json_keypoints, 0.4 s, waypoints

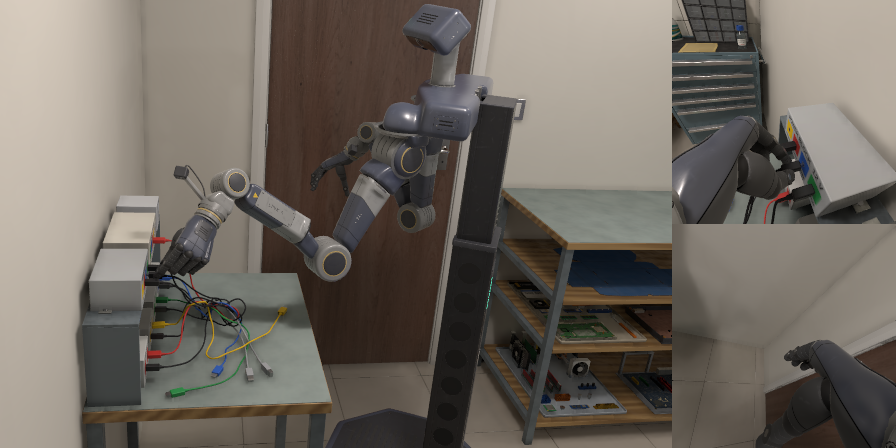R 389 -279 134, 0 0 -100, 100 0 0, 96, tips 15 -12 123, 21 106 124, 4 106 125, -13 107 122, -28 104 102. L 456 655 220, 56 31 -77, 49 -87 0, 0, tips 13 -37 124, 16 -57 126, 7 -45 63, -11 -43 56, -22 -42 51. Base. Camera -223 1760 834, 26 -90 -36, -95 -30 8
{"right": {"points": [388.3, -279.4, 254.0, 330.6, -279.1, 133.8, 446.6, -279.1, 134.1], "thumb": [14.9, -12.0, 123.1], "index": [21.1, 105.7, 124.2], "middle": [4.0, 106.3, 125.3], "ring": [-12.5, 106.7, 121.6], "little": [-28.2, 104.4, 102.2]}, "left": {"points": [388.6, 617.5, 312.0, 460.8, 646.5, 220.1, 451.1, 664.0, 220.1], "thumb": [12.7, -36.9, 124.2], "index": [16.3, -56.8, 126.1], "middle": [6.7, -44.9, 62.7], "ring": [-10.6, -42.7, 56.1], "little": [-21.7, -41.8, 50.8]}, "base": [0.0, 0.0, 0.000]}

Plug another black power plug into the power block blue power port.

{"right": {"points": [389.2, -279.2, 253.7, 331.5, -278.9, 133.6, 447.5, -278.8, 133.8]}, "left": {"points": [395.1, 618.2, 310.4, 467.7, 646.6, 218.6, 458.1, 664.2, 218.6], "thumb": [21.5, -71.0, 107.1], "index": [22.9, -21.6, 106.0], "middle": [6.6, -44.8, 63.3], "ring": [-10.3, -42.5, 56.1], "little": [-21.3, -41.8, 51.6]}, "base": [0.1, 0.0, -0.001]}
